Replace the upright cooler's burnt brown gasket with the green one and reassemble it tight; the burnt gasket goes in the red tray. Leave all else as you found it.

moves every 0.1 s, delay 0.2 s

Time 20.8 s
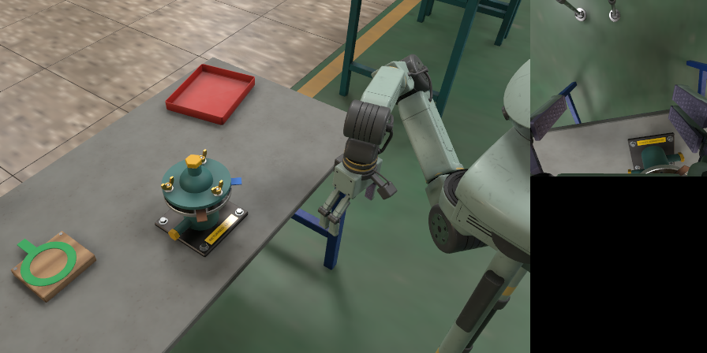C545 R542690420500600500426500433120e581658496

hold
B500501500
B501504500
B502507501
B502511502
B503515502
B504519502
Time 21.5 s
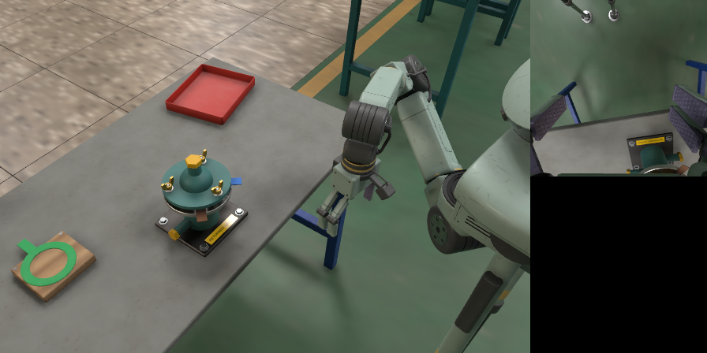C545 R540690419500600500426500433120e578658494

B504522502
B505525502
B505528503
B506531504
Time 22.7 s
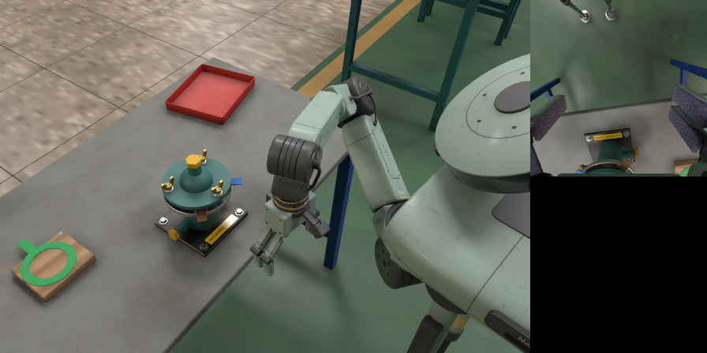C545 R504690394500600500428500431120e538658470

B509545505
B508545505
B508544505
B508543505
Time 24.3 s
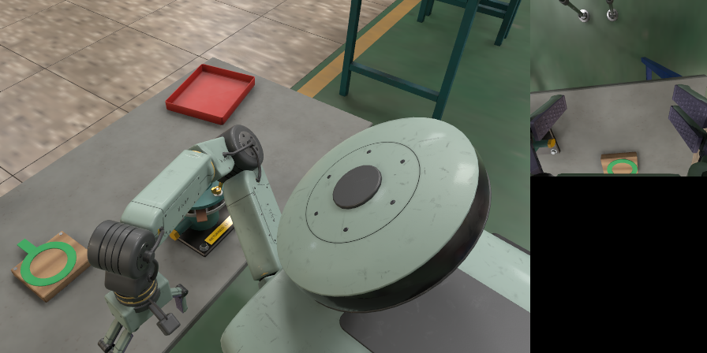C545 R445690350500600500432500427120e478658429

B502511501
B501507500
hold
hold
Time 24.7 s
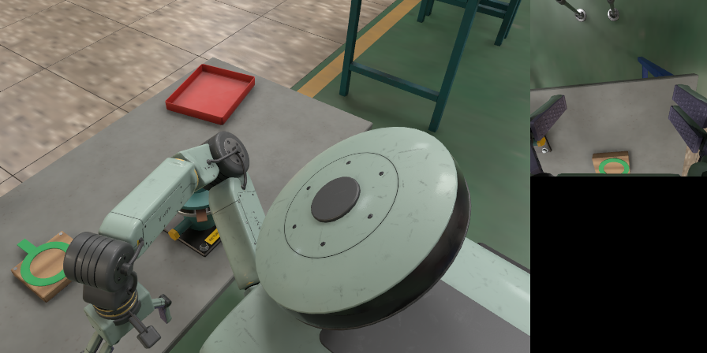C545 R441690347500600500432500427120e473658426

R503499512500510500460
R506498526500522500460
R510496538500535500460
R512495546500547500460
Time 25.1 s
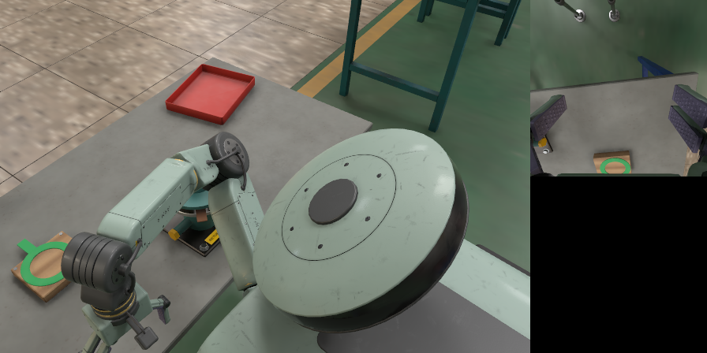C545 R441690350500600500425500434119e480658429

R512495546500551500460e569494504
R511496544500553500460e568490496
R510496541501553500460e562487489
R510496538501552499460e555487484
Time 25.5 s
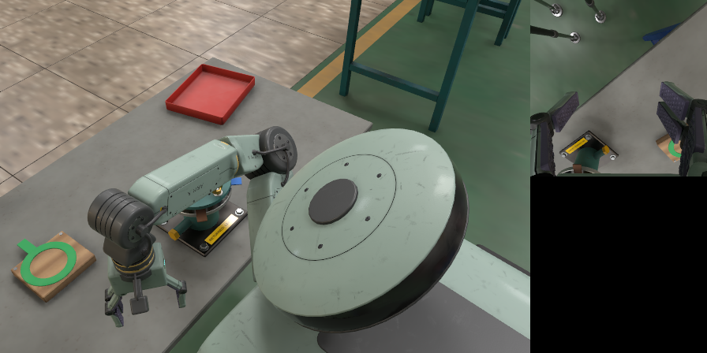C545 R446688370500600499400500498088e509657431

R510497537500552499460e547489482
R509497536501551500460e535498488
R509496536501552500464e523507496
R509497536501553500500e517512501
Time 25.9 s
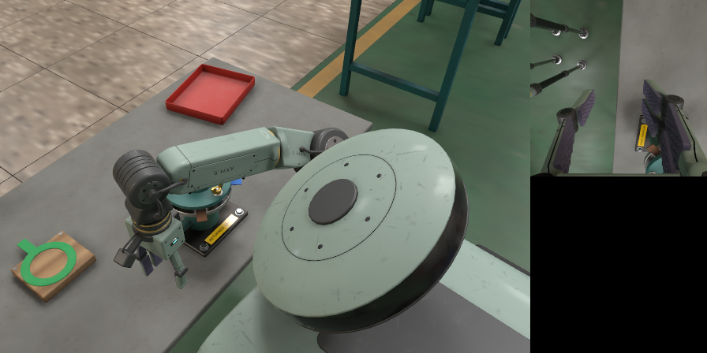C545 R452686388500600500436500577047e529653424

R508497534501551500500e517507498
R508497535501552500500e516505496
R509497535500552500500e514505496
R509496535500553500500e512505497
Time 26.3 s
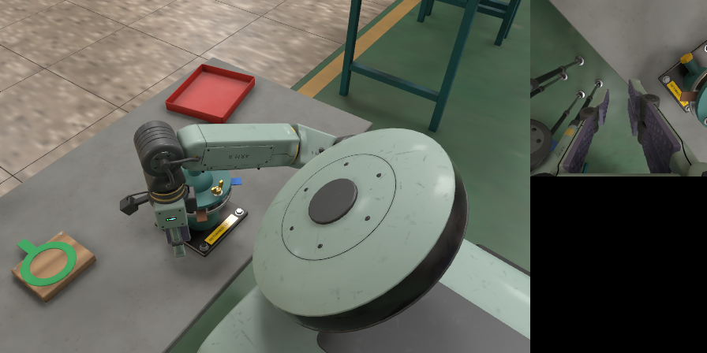C545 R455685402500600500500500600020e537657423

R509496536501553500500e510504497
R509497537501553499500e508504498
R510497538500552499500e506505499
R510496539501552500500e506503498
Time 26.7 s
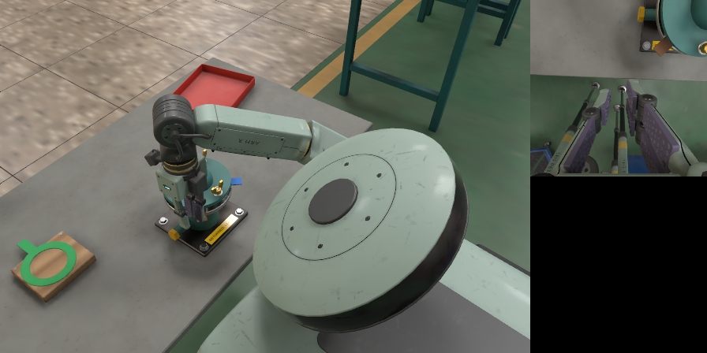C545 R460683420500600499579500561020e542659422

R510496540501552500500e505500498
R510496542501552500500e502501500
R511496545501549500500e500501501
R511497543501543499500e497501502
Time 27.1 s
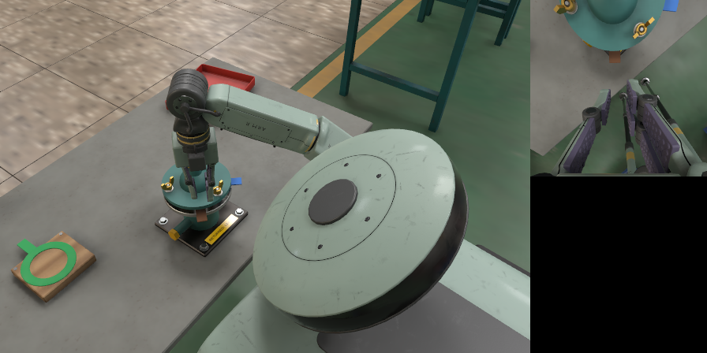C545 R464682435500600499600500497020e544660422

R508497533501532499500e497498500
R505498522501520500500
R502498510501509500500
hold
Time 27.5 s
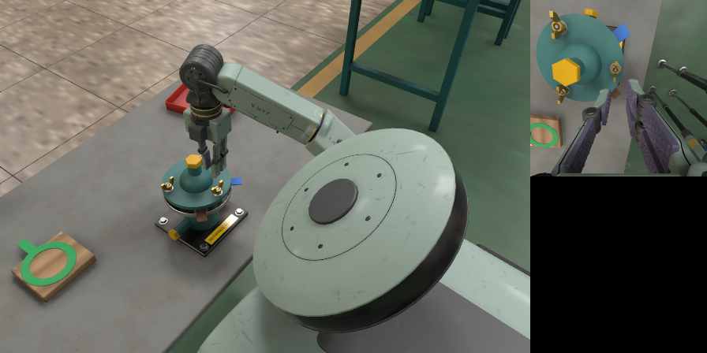C545 R468680452500600499581500441020e543660422

R499500500
hold
hold
hold
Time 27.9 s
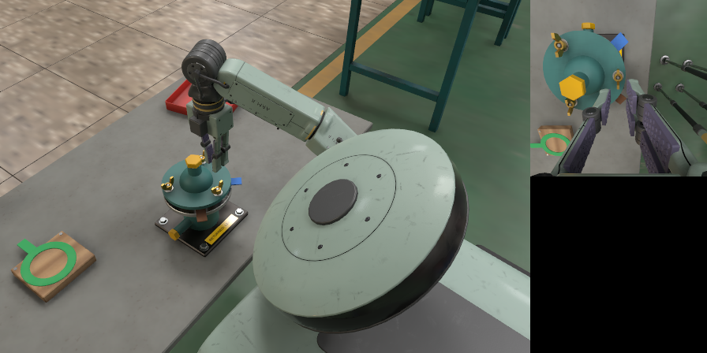C545 R469680453500600500580500440020e543659422

hold
R499500499
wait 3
R500511500
R500524500
